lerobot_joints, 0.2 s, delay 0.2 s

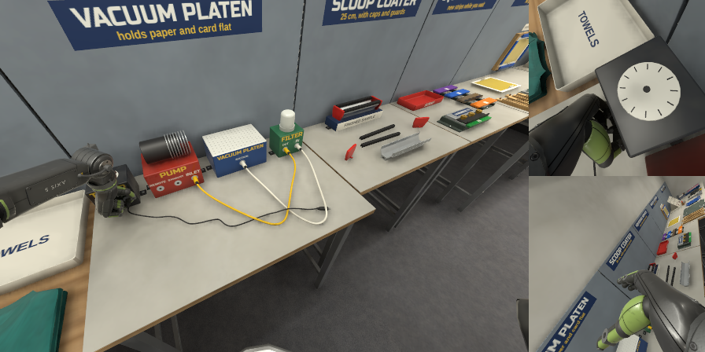R joints 111 52 -55 116 -128 92 -42, 497 -209 1430, 81 56 -19, 57 -82 -3, 96, tips 15 -12 123, 21 106 124, 4 106 125, -13 107 122, -28 104 102. L joints 84 44 -105 62 -96 71 -39, 595 373 850, 35 -38 -86, 35 -79 50, 0, tips 17 -35 105, 19 -56 108, 7 -45 62, -10 -43 56, -22 -42 51. Torso joints 430. Base. Camera 102 -11 1404, 72 -9 -69, -13 -99 0
{"right_j1.pos": 110.7, "right_j2.pos": 51.7, "right_j3.pos": -55.1, "right_j4.pos": 115.8, "right_j5.pos": -128.3, "right_j6.pos": 91.7, "right_j7.pos": -42.0, "right_grip.pos": 100, "right_thumb_x.pos": 14.9, "right_thumb_y.pos": -12.0, "right_thumb_z.pos": 123.1, "right_index_x.pos": 21.1, "right_index_y.pos": 105.7, "right_index_z.pos": 124.2, "right_middle_x.pos": 3.9, "right_middle_y.pos": 106.3, "right_middle_z.pos": 125.3, "right_ring_x.pos": -12.5, "right_ring_y.pos": 106.7, "right_ring_z.pos": 121.6, "right_little_x.pos": -28.2, "right_little_y.pos": 104.4, "right_little_z.pos": 102.2, "left_j1.pos": 84.4, "left_j2.pos": 43.9, "left_j3.pos": -105.2, "left_j4.pos": 62.5, "left_j5.pos": -96.0, "left_j6.pos": 71.0, "left_j7.pos": -38.7, "left_grip.pos": 0, "left_thumb_x.pos": 17.1, "left_thumb_y.pos": -35.3, "left_thumb_z.pos": 105.4, "left_index_x.pos": 18.6, "left_index_y.pos": -55.7, "left_index_z.pos": 107.7, "left_middle_x.pos": 6.7, "left_middle_y.pos": -44.8, "left_middle_z.pos": 62.2, "left_ring_x.pos": -9.9, "left_ring_y.pos": -43.5, "left_ring_z.pos": 55.8, "left_little_x.pos": -21.8, "left_little_y.pos": -41.6, "left_little_z.pos": 50.9, "t1.pos": 430.2, "forward.pos": 0.0, "left.pos": 0.0, "turn_left.pos": 0.0}

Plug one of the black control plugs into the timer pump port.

{"right_j1.pos": 110.5, "right_j2.pos": 51.5, "right_j3.pos": -55.3, "right_j4.pos": 115.5, "right_j5.pos": -128.5, "right_j6.pos": 91.6, "right_j7.pos": -42.1, "right_grip.pos": 100, "right_thumb_x.pos": 14.9, "right_thumb_y.pos": -12.0, "right_thumb_z.pos": 123.1, "right_index_x.pos": 21.1, "right_index_y.pos": 105.6, "right_index_z.pos": 124.2, "right_middle_x.pos": 3.9, "right_middle_y.pos": 106.3, "right_middle_z.pos": 125.3, "right_ring_x.pos": -12.6, "right_ring_y.pos": 106.7, "right_ring_z.pos": 121.6, "right_little_x.pos": -28.2, "right_little_y.pos": 104.3, "right_little_z.pos": 102.2, "left_j1.pos": 84.1, "left_j2.pos": 41.9, "left_j3.pos": -104.6, "left_j4.pos": 58.0, "left_j5.pos": -95.3, "left_j6.pos": 70.8, "left_j7.pos": -41.1, "left_grip.pos": 0, "left_thumb_x.pos": 21.6, "left_thumb_y.pos": -55.6, "left_thumb_z.pos": 91.4, "left_index_x.pos": 24.8, "left_index_y.pos": -31.4, "left_index_z.pos": 88.4, "left_middle_x.pos": 6.7, "left_middle_y.pos": -44.8, "left_middle_z.pos": 62.2, "left_ring_x.pos": -10.0, "left_ring_y.pos": -43.5, "left_ring_z.pos": 55.8, "left_little_x.pos": -21.4, "left_little_y.pos": -41.6, "left_little_z.pos": 51.0, "t1.pos": 430.2, "forward.pos": 0.1, "left.pos": 0.0, "turn_left.pos": 0.0}
